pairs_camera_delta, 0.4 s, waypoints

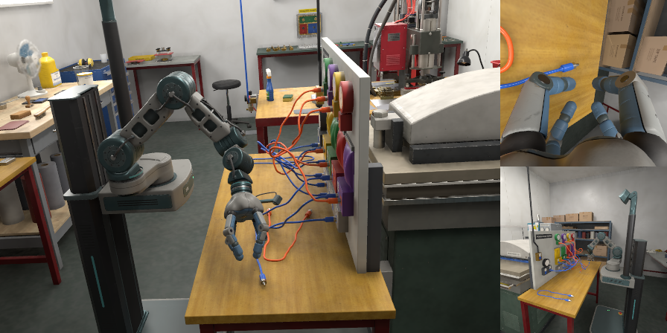R -6 223 1207, 11 90 -42, -70 -23 -67, 44, tips 0 -31 157, 32 0 157, 0 33 157, -31 0 158. Base. Camera 1522, -7 -93 -36

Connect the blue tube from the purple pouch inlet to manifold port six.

position x=+35 y=+30 z=-12 rotation rx=-1.7 ry=-1.5 rz=-0.5 grip=-15 thumb thumb_x=+0 thumb_y=+10 thumb_z=-3 index index_x=-13 index_y=+0 index_z=-4 middle middle_x=+0 middle_y=-13 middle_z=-4 ring ring_x=+14 ring_y=+0 ring_z=-5 | base forward=+0 left=+0 turn_left=+0.0
